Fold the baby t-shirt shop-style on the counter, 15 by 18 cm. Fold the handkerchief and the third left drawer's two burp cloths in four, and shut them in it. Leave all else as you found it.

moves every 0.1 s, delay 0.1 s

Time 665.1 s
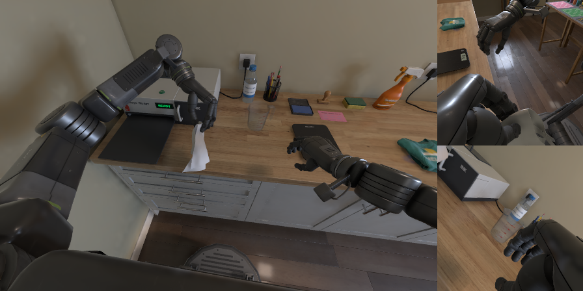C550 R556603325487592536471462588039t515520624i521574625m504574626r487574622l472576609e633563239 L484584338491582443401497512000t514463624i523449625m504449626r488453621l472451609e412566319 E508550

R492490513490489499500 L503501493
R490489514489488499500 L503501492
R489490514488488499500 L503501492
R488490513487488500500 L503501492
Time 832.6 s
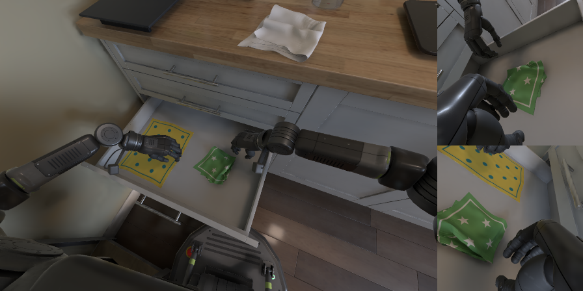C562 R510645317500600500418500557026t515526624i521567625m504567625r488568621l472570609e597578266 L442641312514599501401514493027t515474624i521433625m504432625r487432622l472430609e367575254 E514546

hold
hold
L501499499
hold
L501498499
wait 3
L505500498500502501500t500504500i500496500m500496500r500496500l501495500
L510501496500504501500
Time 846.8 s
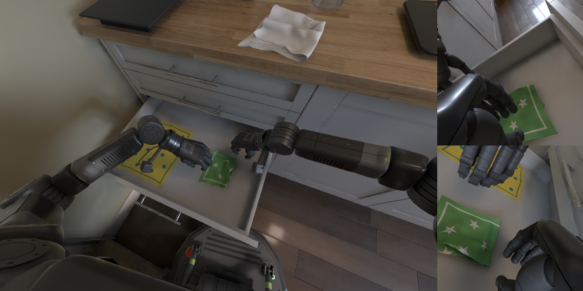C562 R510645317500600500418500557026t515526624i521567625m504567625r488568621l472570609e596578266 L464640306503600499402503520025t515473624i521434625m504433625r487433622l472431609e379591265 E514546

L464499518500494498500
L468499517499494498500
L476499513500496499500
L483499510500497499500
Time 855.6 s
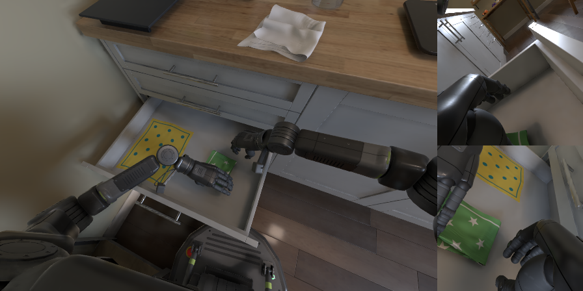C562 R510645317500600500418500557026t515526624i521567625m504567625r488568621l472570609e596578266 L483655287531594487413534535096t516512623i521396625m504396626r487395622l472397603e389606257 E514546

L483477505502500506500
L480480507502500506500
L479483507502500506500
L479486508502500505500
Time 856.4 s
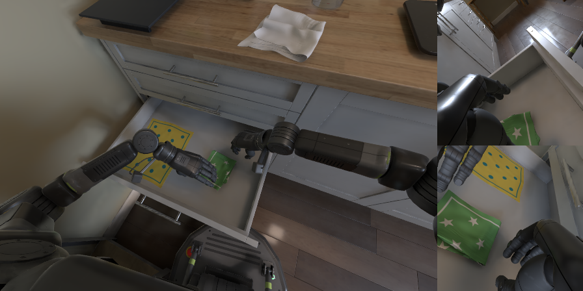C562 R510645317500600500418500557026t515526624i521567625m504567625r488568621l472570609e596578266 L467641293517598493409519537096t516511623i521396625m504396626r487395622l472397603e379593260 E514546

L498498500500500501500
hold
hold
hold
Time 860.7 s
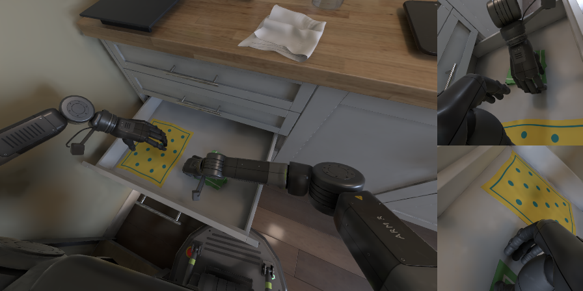C562 R462666303501600500410501544038t515519624i521572625m504572625r488573621l472575609e556597272 L425625317500600500400500498096t516511623i521396625m504396626r487395622l472397603e363557257 E514546

Rt501504501
R502502500t501504500
R502502500
Rt501504499
hold
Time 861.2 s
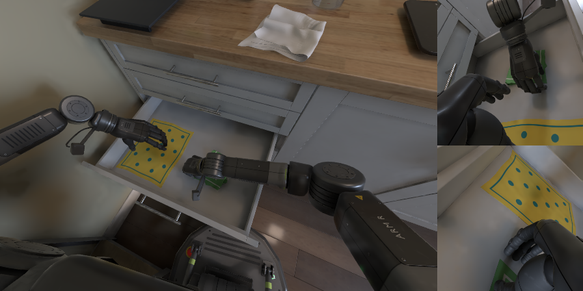C562 R462666303501600500410501544037t515521625i521572625m504572625r488573621l472575609e556597272 L425625317500600500400500498096t516511623i521396625m504396626r487395622l472397603e363557257 E514546

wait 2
Rt500505500i500495500m500495500r500496500l500495500
Rt500504500
Rt500504500i500495500m500495500r500496500l500495500
Rt500504500i500495500m500495500r500496500l500495500
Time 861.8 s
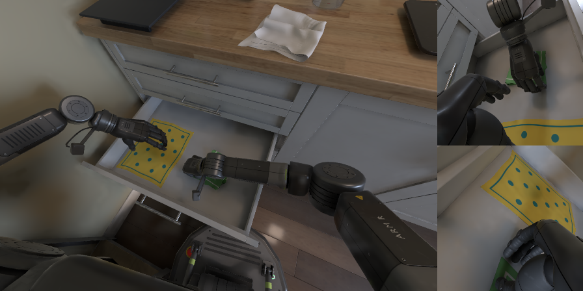C562 R462666303501600500410501544028t515525624i521567625m504567625r488569621l472570609e556597272 L425625317500600500400500498096t516511623i521396625m504396626r487395622l472397603e363557257 E514546

Ri500495500m500495500r500496500l500495500
Rt500504500i500495500m500495500r500496500l500494500
Rt501504500i500495500m500495500r500496500l501494500
Rt501505500i500495500m500495500r500496500l501494500
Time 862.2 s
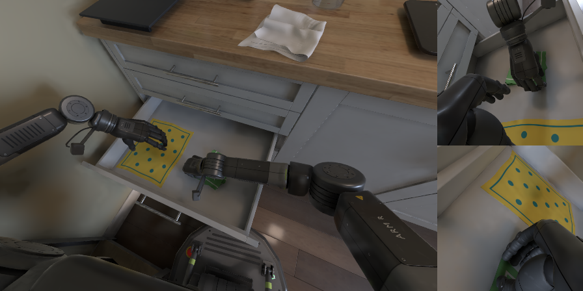C562 R462666303501600500410500544019t514527624i521561626m504561625r488564621l472563609e556597272 L425625317500600500400500498096t516511623i521396625m504396626r487395622l472397603e363557257 E514546

Rt501505500i500495500m500495500r500496500l500494500
Rt501505500i500494500m500495500r500496500l500494500
R501501499t500505500i500494500m500495500r500496500l500494500
Rt500506500i500494500m500495500r500496500l500494500
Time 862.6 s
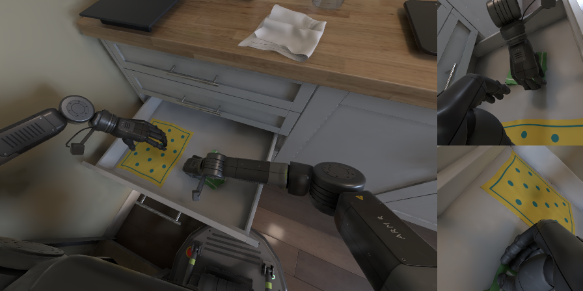C562 R462666303500600500410500544009t515531625i521555626m504555626r488559621l472556610e556597272 L425625317500600500400500498096t516511623i521396625m504396626r487395622l472397603e363557257 E514546

Rt500506500i500494499m500494500r500496500l500494500
R502502499t501507500i500493499m500494500r500496500l500495500
Rt501508499m500494499r500496500
Rt501508498i500498499m500498499r500494500
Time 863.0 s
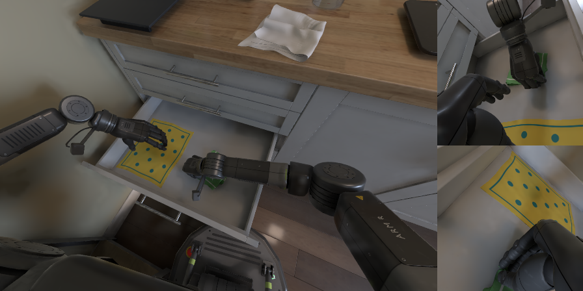C562 R462666303500600500410500544000t515534626i521549625m504550626r488555621l472550610e556597272 L426625317500600500400500498096t516511623i521396625m504396626r487395622l472397603e363557257 E514546

Rt502517495i499493498m501495498r500493500
Rt502525491i499489495m501494497
Rt503527490i498488495m501493497
R501501499
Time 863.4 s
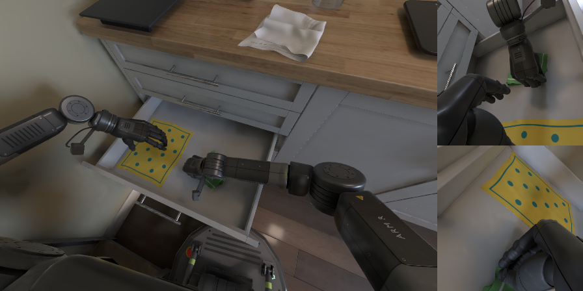C562 R462666303500600500410500544000t515537625i522549625m504549626r488547621l472549610e556597272 L425625317500600500400500498096t516511623i521396625m504396626r487395622l472397603e363557257 E514546

hold
R502502499
R502502499
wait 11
R501497499
R502494499e501503497
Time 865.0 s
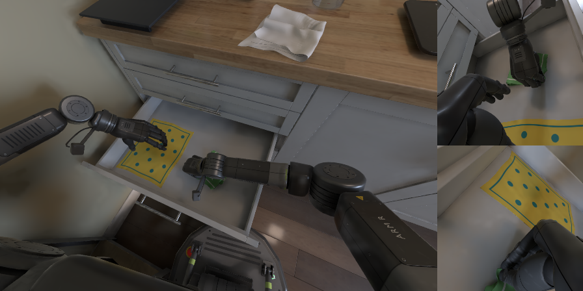C562 R462666303500600500410500544000t513537625i517549625m504549626r488547621l472549610e557597272 L425625317500600500400500498096t516511623i521396625m504396626r487395622l472397603e363557257 E514546

R502490499e502506495
R501486499e503503497
R500483500
R500483500
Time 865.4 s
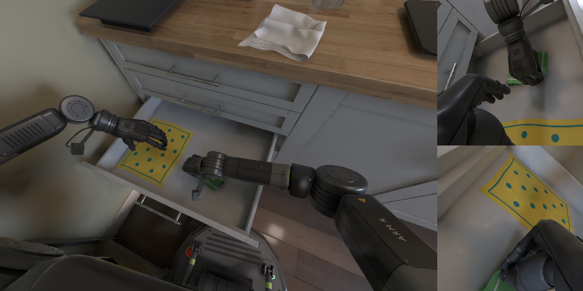C562 R462662303500600500410500544000t513537625i517549625m504549626r488547621l472549610e558598271 L426625317500600500400500498096t516511623i521396625m504396626r487395622l472397603e363557256 E514546

R501486499
R501489499
R501493499
R500496499
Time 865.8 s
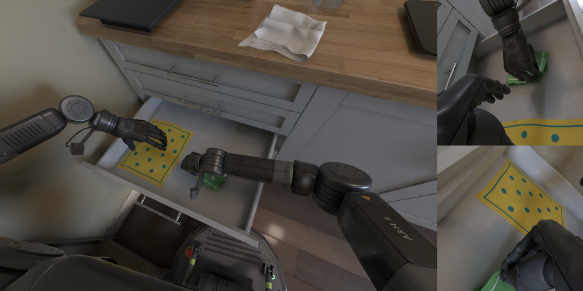C562 R462657303500600500410500544000t513537625i517549625m504549626r488547621l472549610e559596272 L426625317500600500400500498096t516511623i521396625m504396626r487395622l472397603e363557256 E514546

hold
hold
R503496500
R506492499
R509487499500499500500
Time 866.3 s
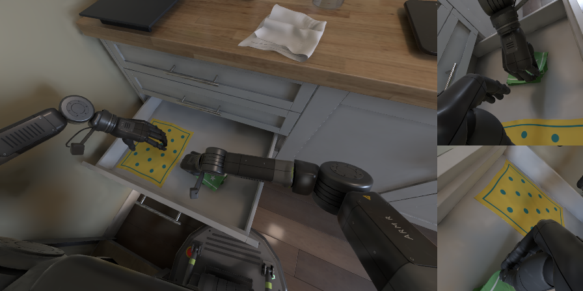C562 R462656303500600500410500544000t513537625i517549625m504549626r488547621l472549610e559596272 L426625317500600500400500498096t516511623i521396625m504396626r487395622l472397603e363557256 E514546

R512484499
R516482500
R520482499500500501500
R522483500
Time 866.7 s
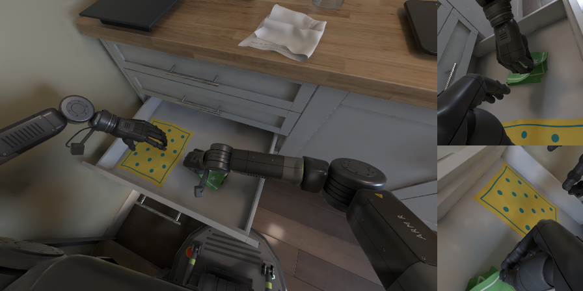C562 R468650303500600500410500543000t513537625i517549625m504549626r488547621l472549610e567593272 L426625317500600500400500498096t516511623i521396625m504396626r487395622l472397603e363557256 E514546

R523485500
R525488501
R525490501
R524492502
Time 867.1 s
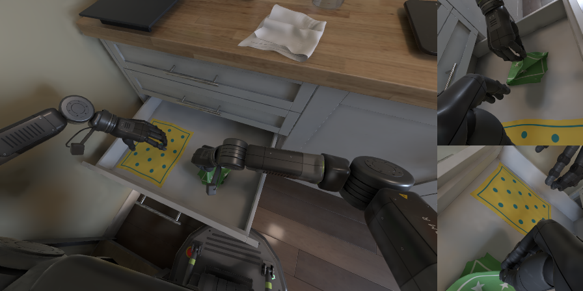C562 R476645303499600500410499543000t513537625i517549625m504549626r488547621l472549610e574591272 L425625317500600500400500498096t516511623i521396625m504396626r487395622l472397603e363557256 E514546

R521494502
R517496502e514492499
R513497500
R507498500
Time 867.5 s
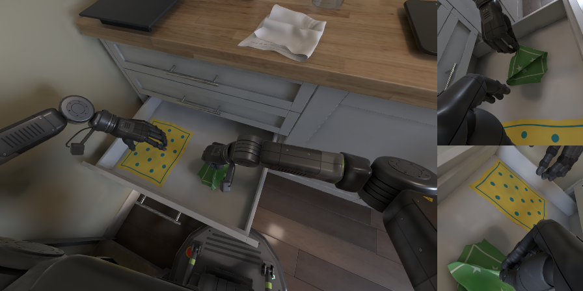C562 R485643304499600500410499543000t513537625i517549625m504549626r488547621l472549610e582587270 L425625317500600500400500498096t516511623i521396625m504396626r487395622l472397603e363557256 E514546

hold
hold
R501499499
R501499499
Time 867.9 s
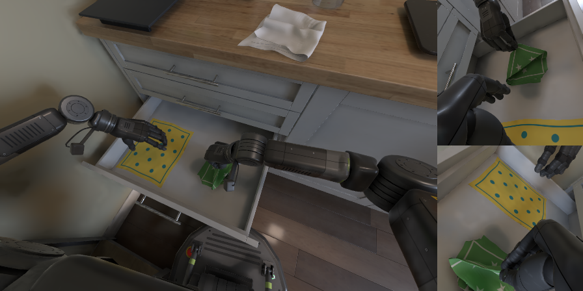C562 R486642304500600500410500543000t513537625i517549625m504549626r488547621l472549610e583587270 L425625317500600500400500498096t516511623i521396625m504396626r487395622l472397603e363557256 E514546

hold
hold
R501499499501500502500 L504500496500498500500t499493501i500505501m500505500r500505500l500503502
R502499499502500504500 L509502493500497500500t499487501i500511501m500510500r500511500l500507504
R504499499503500507500 L515504490501495500500t500487501i500512500m500511500r500511500
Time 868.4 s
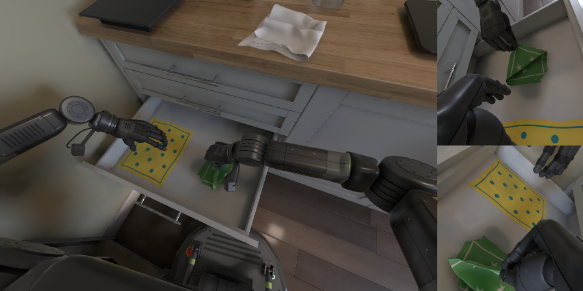C562 R486642304497600501410497543000t513537625i517549625m504549626r488547621l472549610e584588269 L427626316500600500400500496089t515505624i521402626m504401626r488401622l472400605e363556256 E514546

R505499499504500509500 L518506488501493500500i500509499m500511499r500511500l501509504
R506499498505500511500 L521508485500491500500i500510500m500511500r500511500l501510503
R506499498505500512500 L524510484500490500500t500498498i500512500m500512500r500511500l501511502
R506499499506500512500i502487495 L525511483500490500500t500493499i500512500m500512500r500512500l500511501
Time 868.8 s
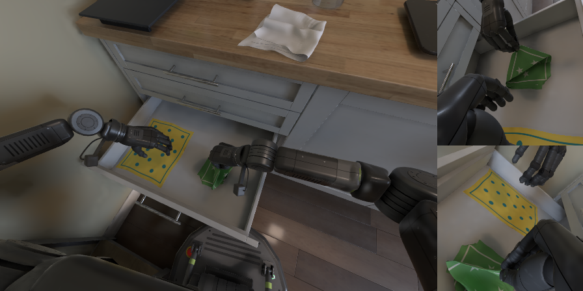C562 R488642304483598507411482542000t512539625i517549625m505546625r488547621l472549610e590591263 L435629311500600500401500485065t515496625i521416626m504415625r488415622l473413609e362554256 E514546

R506499499506500512500m500495497 L525512484500490500500t500490500i500511500m500512500r500512500l500512500
R506499499506500513500 L525513485500489500500t500489500m500511500r500511500l500512500
R506499499505500513500 L525514485501489500500t500489500i500505500m500505500r500506500l500504500
R506500499505500513500 L524513486501489500500t500490500i500505500m500504500r500503500l500504500
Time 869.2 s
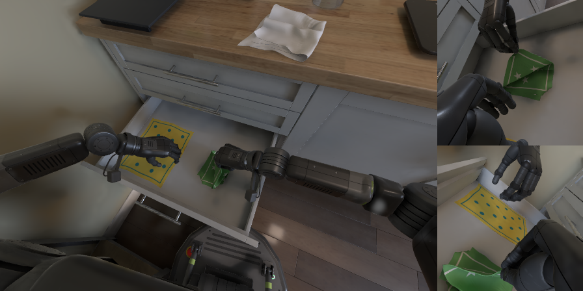C562 R489642304467593515416463540000t512539625i517549625m504545625r488547621l472549610e596593256 L445635305500600500404500471040t515483625i521427626m504429625r488429622l473426609e363563254 E514546

R506500499505500512500t505524490 L524514487501489501500t500499500
R505500499505501512500 L523515488501488501500t500494499i500506499m500504499r500501500
R505500499504501510500 L522515489502488501500t500497500i500501500m500501500
R504500499504500508500 L521515489502488501500t500493499i500502500m500501500
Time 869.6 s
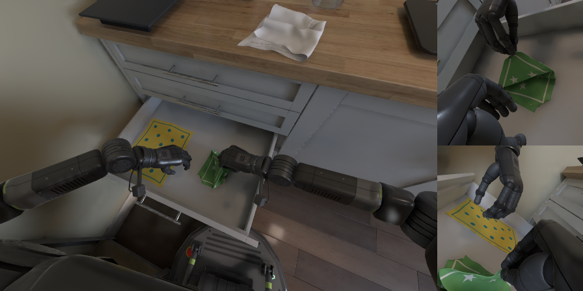C562 R490642304454586521423449538000t512539625i517549625m504545625r488547621l472549610e599593253 L453641301499600501409500457031t515478624i521433625m504432625r488430622l473428609e366574252 E514546

R503499499503500506500 L520515489503489501500t500499500i500498500m500499500
L520516489503489501500m500499500
L519517490502489502500
L517515492502490502500
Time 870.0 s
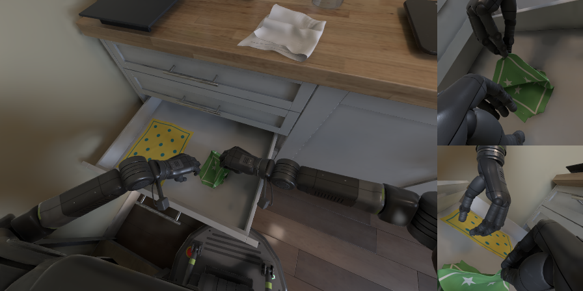C562 R491642304448582523426443536000t512539625i517549625m504545625r488547621l472549610e600592252 L461648296497600504418500442029t515475624i521431625m504431625r488430622l473428609e375595242 E514546

L515514493502491501500
L511511494502492501500
L508508495501494501500
L505504497
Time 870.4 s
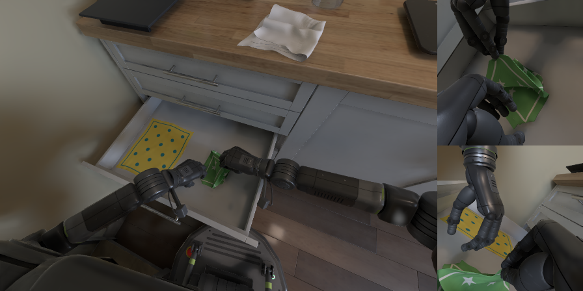C562 R491642304448582523426443536000t512539625i517549625m504545625r488547621l472549610e600592253 L466653294495600505426500433030t515475624i521431625m504431625r488430622l473428609e383605235 E514546

hold
hold
hold
L501502500
L503506499
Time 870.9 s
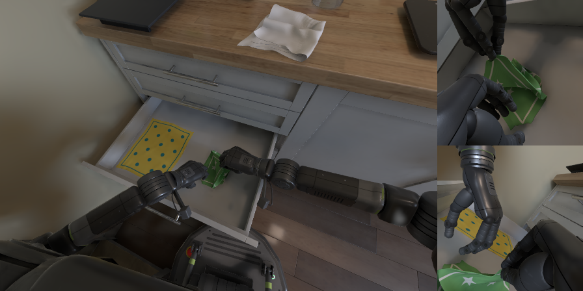C562 R491642305448582523426443536000t512539625i517549625m504545625r488547621l472549610e600592253 L467654294495600505426500433030t515475624i521431625m504431625r488430622l473428609e384606235 E514546

L504509499
L505510499
L506511499
L506512499
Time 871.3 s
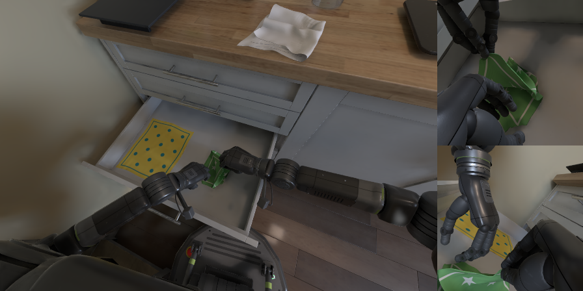C562 R491642304448582523426443536000t512539625i517549625m504545625r488547621l472549610e600592253 L468659294495600505426500433030t515475624i521431625m504431625r488430622l473428609e386608234 E514546

L505510499
L504507500
L502503500
hold
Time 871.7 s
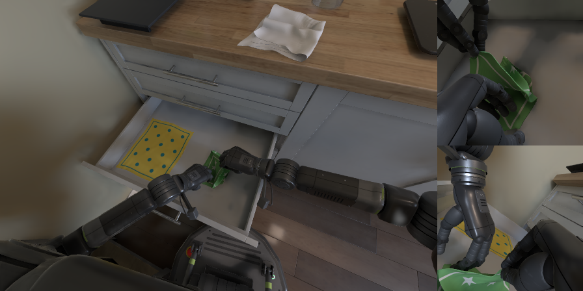C562 R491642304448582523426443536000t512539625i517549625m504545625r488547621l472549610e600592253 L470662294495600505426500433030t515475624i521431625m504431625r488430622l473428609e388610233 E514546

hold
L500500499
L500503499
L500507499
L500506499
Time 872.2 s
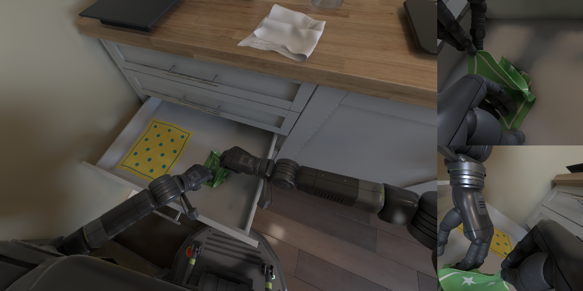C562 R491642304448582523426443536000t512539625i517549625m504545625r488547621l472549610e600592253 L470664294495600505426500433030t515475624i521431625m504431625r488430622l473428609e389610233 E514546

L500504500
L501500500
hold
L500499499
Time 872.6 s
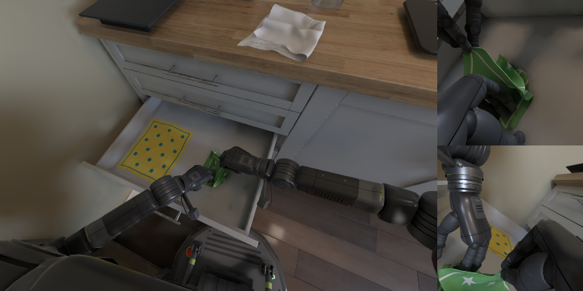C562 R491642304448582523426443536000t512539625i517549625m504545625r488547621l472549610e600592253 L470665294495600505426500433030t515475624i521431625m504431625r488430622l473428609e389610233 E514546

hold
L499501499
L500500500
L500500500
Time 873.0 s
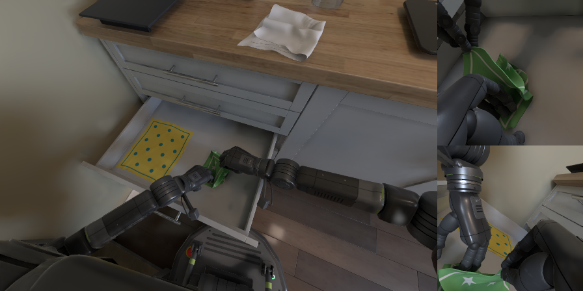C562 R491642304448582523426443536000t512539625i517549625m504545625r488547621l472549610e600592253 L470665294495600505426500433030t515475624i521431625m504431625r488430622l473428609e389610233 E514546

hold
L500500499
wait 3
L501499500t500496500i500504500m500505500r500506500l500505500
hold
Lt500496500i500504500m500505500r500506500l500505500
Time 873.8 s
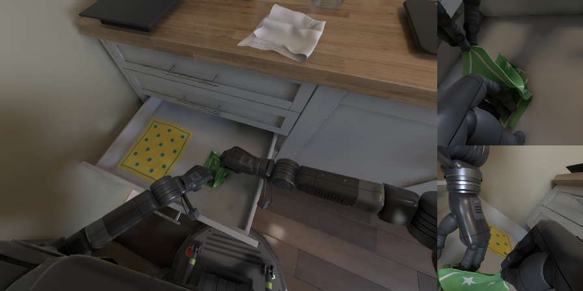C562 R491642304448582523426443536000t512539625i517549625m504545625r488547621l472549610e600592253 L470666294495600505426500433026t515474624i521433625m504433625r488433622l473431609e389610233 E514546

Lt500496500i500504500m500505500r500506500l500505500
Li500504500m500505500r500506500l500505500
Lt500497500i500504500m500505500r500506500l500505500
Lt499497500i500504500m500505500r500506500l500505500
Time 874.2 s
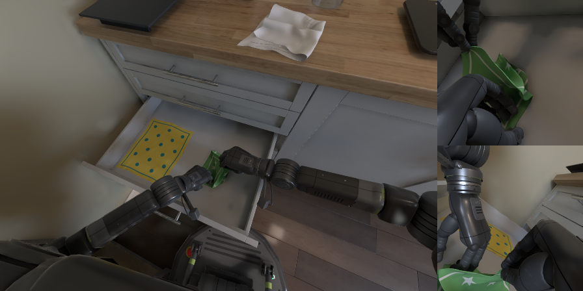C562 R491642304448582523426443536000t512539625i517549625m504545625r488547621l472549610e600592253 L470666294495600505426500433016t516469624i521438625m504440625r488441622l472437609e389610233 E514546

Lt499496500i500504500m500505500r500506500l500505500
Lt500496500i500505500m500505500r500506500l500505500
Lt500496500i500505500m500505500r500506499l500505500
Lt500496500i500505500m500505500r500506499l500505500
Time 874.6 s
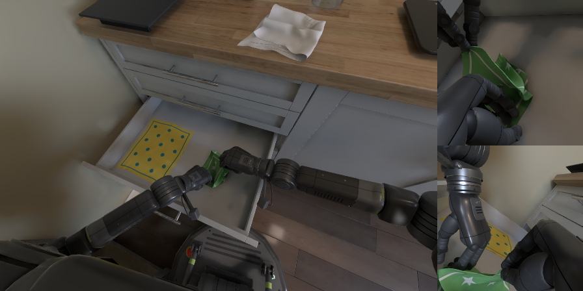C562 R491642304448582523426443536000t512539625i517549625m504546625r488547621l472549610e600592253 L470666294495600505426500433006t515465624i521443625m504446625r488448622l472443609e389610233 E514546

Lt500496500i500505500m500505500l500506500
L500500500t500496500i500505500m500505500r500502500l500505500
Lt500496500i500505499m500504500
L501500500t500495500i500505498
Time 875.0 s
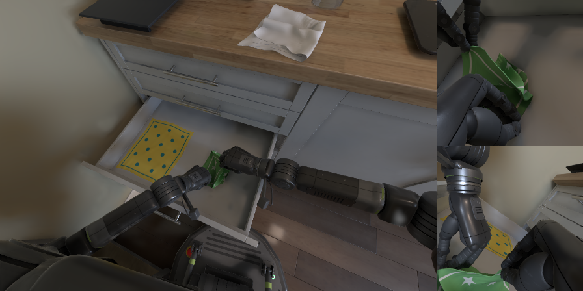C562 R491642304448582523426443536000t512539625i517549625m504545625r488547621l472549610e600592253 L470666294495600505426500433000t515461624i521449626m504452626r487453621l472450609e389610233 E514546

L501500500t500494500i500504499
L501500500t500493499
Lt500493499i500503499
L501499500t501491497i499504498m500503498
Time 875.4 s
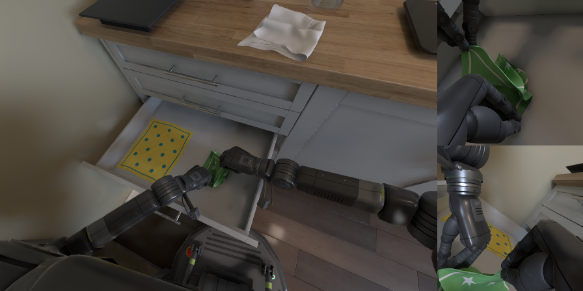C562 R491642305448582523426443536000t512539625i517549625m504545625r488547621l472549610e600592253 L470666294495600505426500433000t515459625i522449626m504452626r487453621l472451609e390610233 E514546

Lt502484494i498508497m500505497
L501500501t503477490i498512495m501507496
Lt503477490i499513495
L501499500t503479490i499514494
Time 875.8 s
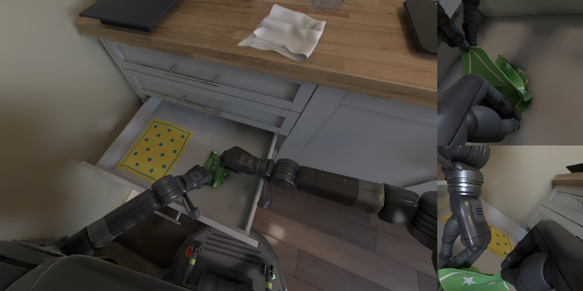C562 R491642305448582523426443536000t512539625i517549625m504545625r488547621l472549610e600592253 L471666295495600505426500433000t514456624i521449626m504453626r487453621l472451609e390611233 E514546

L502499500
hold
Li497513495
hold
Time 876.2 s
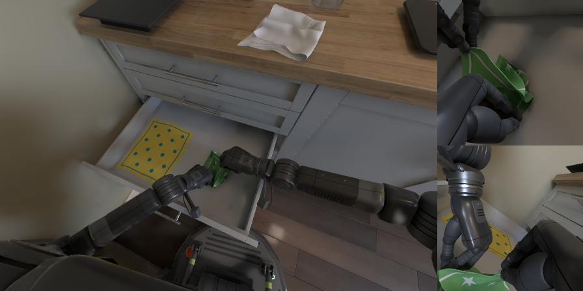C562 R491642304448582523426443536000t512539625i517549625m504545625r488547621l472549610e600592253 L471666295495600505426500433000t515455624i523449626m504453626r487453621l472451609e390611233 E514546

hold
hold
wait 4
L500496499
L500494499
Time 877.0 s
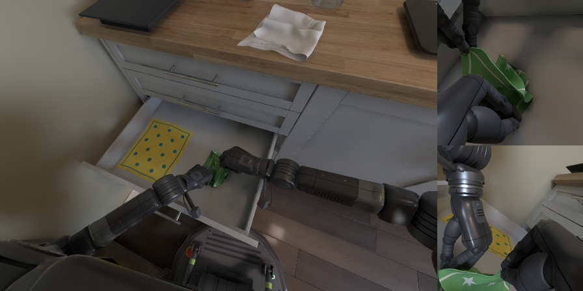C562 R491642304448582523426443536000t512539625i517549625m504545625r488547621l472549610e600592253 L471666295495600505426500433000t515455624i522450626m504453626r487453621l472451609e390611233 E514546

L500491500
L500489500
L500487500
L500487499
